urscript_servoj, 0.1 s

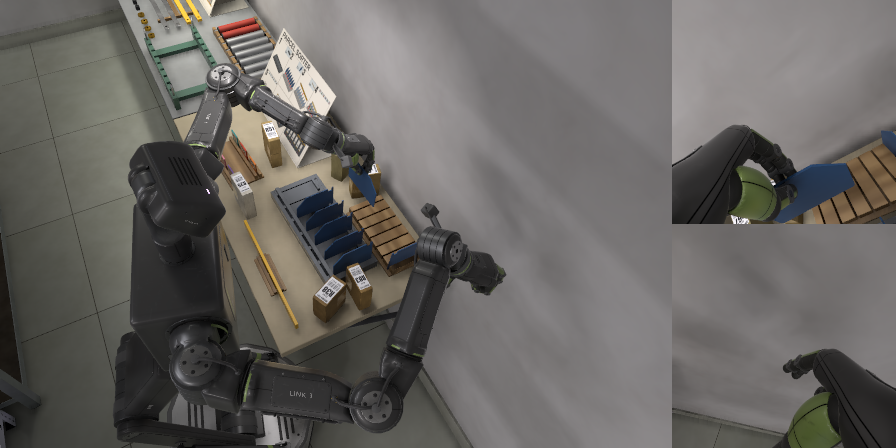R joints 89 24 -59 83 -126 96 -133, 602 -116 375, 0 0 -100, 100 0 0, 96, tips 15 -12 123, 23 106 124, 6 106 125, -10 40 66, -21 39 60. L joints 117 71 -111 124 58 -75 79, 479 317 296, 13 0 -99, -93 -34 -12, 0, tips 15 -40 124, 24 -54 125, 6 -54 125, -10 -41 57, -22 -41 52. Torso joints 448. Base. Camera 201 -584 1326, 13 58 -81, 98 -21 1
servoj([1.5470, 0.4245, -1.0382, 1.4403, -2.1978, 1.6734, -2.3259]) # right
rq_move(0) # right
set_thumb([0.015, -0.012, 0.123]) # right
set_index([0.023, 0.106, 0.124]) # right
set_middle([0.006, 0.106, 0.125]) # right
set_ring([-0.010, 0.040, 0.066]) # right
set_little([-0.021, 0.039, 0.060]) # right
servoj([2.0497, 1.2350, -1.9318, 2.1704, 1.0102, -1.3147, 1.3749]) # left
rq_move(255) # left
set_thumb([0.015, -0.040, 0.124]) # left
set_index([0.024, -0.054, 0.125]) # left
set_middle([0.006, -0.054, 0.125]) # left
set_ring([-0.010, -0.041, 0.057]) # left
set_little([-0.022, -0.041, 0.052]) # left
set_torso([0.448])
set_base([0.000, 0.000, 0.0000])

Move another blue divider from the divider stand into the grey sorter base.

servoj([1.5469, 0.4246, -1.0385, 1.4380, -2.1982, 1.6721, -2.3276]) # right
set_ring([-0.010, 0.041, 0.066]) # right
set_little([-0.021, 0.039, 0.059]) # right
servoj([2.0799, 1.4912, -1.9091, 2.1987, 1.1448, -1.1415, 0.8866]) # left
set_thumb([0.015, -0.048, 0.121]) # left
set_index([0.023, -0.050, 0.124]) # left
set_middle([0.006, -0.050, 0.123]) # left
set_ring([-0.011, -0.042, 0.056]) # left
set_little([-0.021, -0.041, 0.052]) # left
set_base([0.000, 0.000, -0.0002])
